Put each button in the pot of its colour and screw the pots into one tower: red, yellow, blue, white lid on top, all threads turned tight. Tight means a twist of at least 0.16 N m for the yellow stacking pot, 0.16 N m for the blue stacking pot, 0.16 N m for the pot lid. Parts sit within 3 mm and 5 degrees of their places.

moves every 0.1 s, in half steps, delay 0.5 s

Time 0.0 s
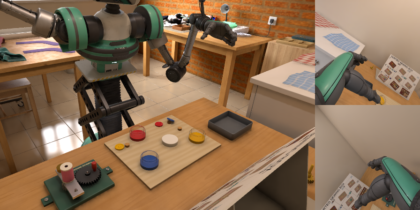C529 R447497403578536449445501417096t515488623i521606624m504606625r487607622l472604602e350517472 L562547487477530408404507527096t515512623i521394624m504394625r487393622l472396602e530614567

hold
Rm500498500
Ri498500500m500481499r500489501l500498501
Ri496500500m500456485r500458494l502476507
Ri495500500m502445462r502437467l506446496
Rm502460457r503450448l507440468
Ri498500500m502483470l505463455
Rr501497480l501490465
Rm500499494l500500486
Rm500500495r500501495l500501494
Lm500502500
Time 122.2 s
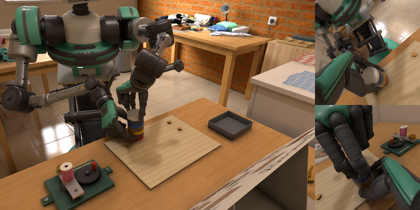C529 R483612413578562489486500401031t516515624i514576625m506545563r490543555l478542550e369608456 L486591412499600500554500416046t516484624i523423625m505423625r490457556l478458551e503543470

R500506500t496522496i504479496 L500504500t496479496i500511499m501510498
Rt498508499i501493499 Lt498493499i500504499m501504499
Rt500499500i500501500 L499500501500502500500t500501500i500499500m500499500
Rt500499500 Lm500499500
Rt500499500i500501500 Lt499501500i500498500m500498500
R500500500t500498500i500502500 L500498500t499502500i500498500m500498500
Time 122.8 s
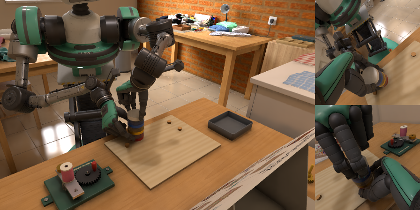C529 R483612413578562489486500401031t516515624i514576625m506545563r490543555l478542550e369608456 L486592412500600500554500416046t516484624i523423625m505423625r490457556l478458551e504543470

Rt500495499i500505500m500500502r500499502l500499501 Lt499506500i500494500m500494500r500501501l500501501
Rt500491499i501511500m500499506r500497503l501497503 Lt499510500i500490500m500490500r500501502l500501504
Rt499493500i501508501r500500505l500499504 Lt499507500i500492500m501492500r500502506l500501503
Rt499497500i501504500m500500506r500499504l500499503 Li500497500r500501504l501501506
Rm500500506r500500506l501499505 Ll501501504
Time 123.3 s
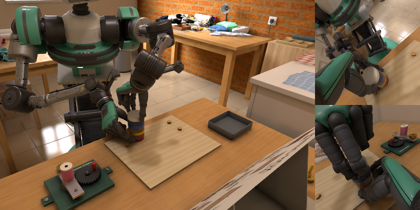C529 R483613413578562490486500401035t516512625i514579625m506545563r490543555l478542550e369608456 L486592412500600500553500415050t517487625i524421625m505421625r490457556l478458551e503543470

Rl501499504 Lr500502503l501501504
Rm500500503r500500504l501500504 Lr500502503
Rl500500502 Lr500501503
hold
Rl500500501 Lr500499501
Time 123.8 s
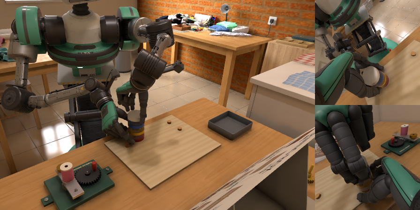C529 R483613413578562490487500401048t515504624i515589625m506544569r490541560l478540554e368608456 L486592412500600500553500415069t515495625i524411625m506411625r490459561l478460555e503543470

R499498501 L500498500r500499501
R489496503 L500490500r500499501
R477492504 L499480501500498500500e499482501
R465482505 L497464506500484500500r500500501
R455476507 L498452511501468499500
R456472508 L499446521500452500500
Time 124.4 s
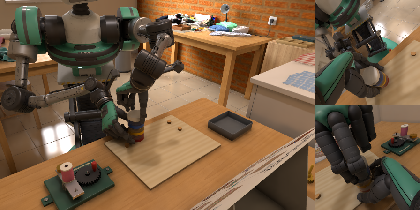C529 R483613413578562490487500401047t515505624i515588625m506544574r490540566l479539560e368608456 L486592412500600500553500415069t515496625i524411625m506411625r490460565l479461559e503543470

R461470507 L498448528500440500500e574468556
R453466506e459488491 L498450534500434500500e577466567
R441464507 L495450534501434501500e572470573
R429468508 L494452536501434501500e567476574
R428476509 L494452536500434500500e561478582
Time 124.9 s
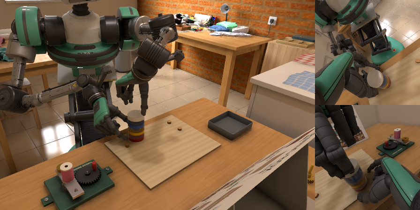C529 R475609414578562490487500401047t515505624i515588625m506544574r490540566l479539560e363608456 L485584413500600500565500424069t515496625i524411625m506411625r490460566l479461559e506539472

R441488507 L495454537500432500500e554476583
R458496507 L495454537501434501500e545480581
R479502505 L497462533501444501500e535486571
L498476526500458500500e523488554
L498484514500476500500e512492534
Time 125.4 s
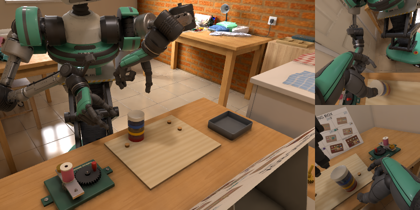C529 R461601416578562490487500401047t515505624i515588625m506544574r490540566l479539560e351606456 L484572421500600500596500471069t515496625i524411625m506411625r490460566l479461559e524531488

hold
R499500499 L500500500
hold
hold
hold
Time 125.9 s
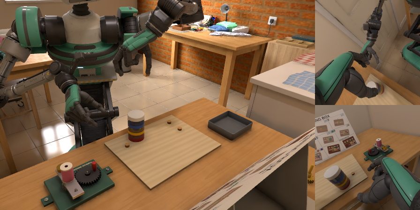C529 R454600417578562490487500401047t515505624i515588625m506544574r490540566l479539560e341604458 L483563429500600499598500519069t515496625i524411625m506411625r490460566l479461559e534526507

hold
hold
hold
hold
hold
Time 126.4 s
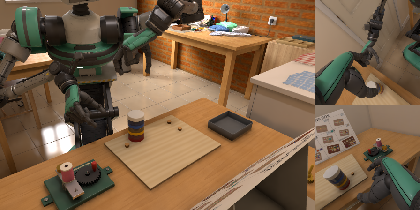C529 R453601417578562490487500401047t515505624i515588625m506544574r490540566l479539560e341604458 L483563430500600500598500520069t515496625i524411625m506411625r490460566l479461559e535526509

hold
hold
hold
hold
hold
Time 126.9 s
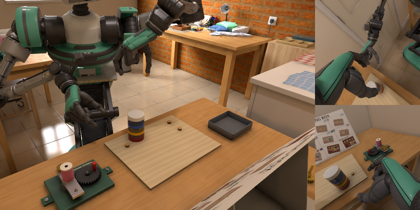C529 R453601417578562490487500401047t515505624i515588625m506544574r490540566l479539560e341604458 L483563430500600500598500520069t515496625i524411625m506411625r490460566l479461559e535526509

done
